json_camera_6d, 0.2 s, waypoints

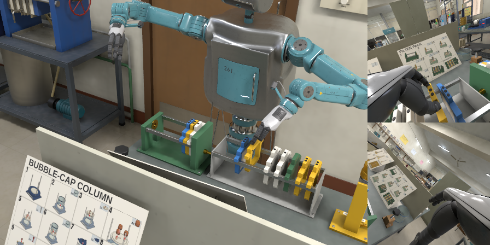R -258 -253 1540, -6 100 6, -6 6 -100, 96, tips 15 -12 123, 21 106 124, 4 106 125. L 251 54 1374, -41 68 61, 51 -38 77, 24, tips 16 -20 125, 16 -74 125, 6 -44 69. Base. Camera 961, 2 -85 -53
{"right": {"position": [-0.258, -0.253, 1.540], "rotation": [0.997, 0.060, -0.052, -0.055, 0.058, -0.997], "gripper": 0.096, "thumb": [0.015, -0.012, 0.123], "index": [0.021, 0.106, 0.124], "middle": [0.004, 0.106, 0.125]}, "left": {"position": [0.251, 0.054, 1.374], "rotation": [-0.757, -0.625, 0.189, 0.509, -0.384, 0.770], "gripper": 0.024, "thumb": [0.016, -0.020, 0.125], "index": [0.016, -0.074, 0.125], "middle": [0.006, -0.044, 0.069]}, "base": [0.000, 0.000, 0.000]}

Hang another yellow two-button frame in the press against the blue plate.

{"right": {"position": [-0.258, -0.253, 1.540], "rotation": [0.997, 0.060, -0.052, -0.055, 0.058, -0.997], "gripper": 0.096, "thumb": [0.015, -0.012, 0.123], "index": [0.021, 0.106, 0.124], "middle": [0.004, 0.106, 0.125]}, "left": {"position": [0.252, 0.009, 1.346], "rotation": [-0.756, -0.626, 0.190, 0.510, -0.382, 0.771], "gripper": 0.010, "thumb": [0.016, -0.027, 0.124], "index": [0.016, -0.068, 0.124], "middle": [0.006, -0.044, 0.066]}, "base": [0.000, 0.000, 0.000]}
